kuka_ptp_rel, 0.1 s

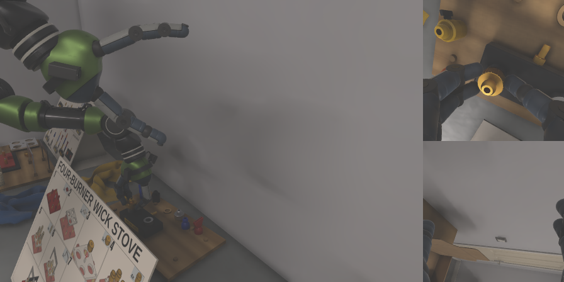R joints 5 13 127 0 -104 0, 651 -272 471, 97 -8 -24, 24 -2 97, 126, tips 0 -75 146, 12 74 147, -12 74 147. L joints -14 16 71 13 -64 149, 558 101 65, -18 17 -97, 73 -64 -25, 23, tips 0 20 146, 12 -20 147, -12 -21 147. Torso joints 826. Base. Camera 632 -698 562, 17 91 -37, 98 -19 0

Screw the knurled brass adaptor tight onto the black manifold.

R: PTP_REL {A1 -0.01, A2 -0.03, A3 0.07, A4 -0.01, A5 -0.03, A6 0.00}
L: PTP_REL {A1 0.16, A2 0.22, A3 -0.33, A4 2.59, A5 -4.47, A6 -11.35}
L: GRIP(6.1)
L: SET_thumb({thumb_x 0.0, thumb_y -3.6, thumb_z -1.7})
L: SET_index({index_x 0.0, index_y 2.8, index_z -1.1})
L: SET_middle({middle_x 0.0, middle_y 2.8, middle_z -1.1})
